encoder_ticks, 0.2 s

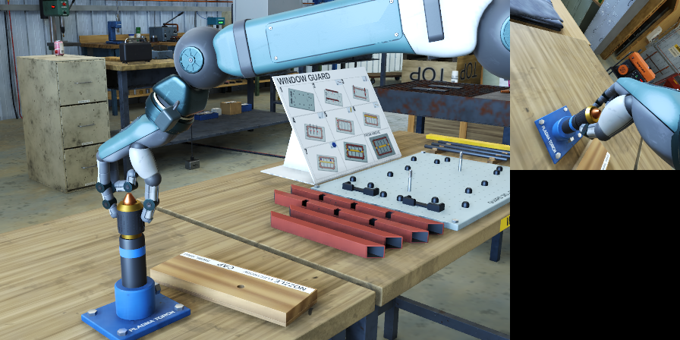R joints -18 30 72 41 0, 693 216 163, 0 0 -100, 95 31 0, 23, tips 16 19 124, 14 70 126, 6 44 70. Torso joints 486. Camera 80 703 420, 61 -75 -25, -78 -63 0
1848,2385,2868,2519,2045,23,16,19,124,14,70,126,6,44,70,486

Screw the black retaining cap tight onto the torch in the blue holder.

1848,2385,2868,2519,2045,24,4,19,124,25,70,126,6,44,69,486
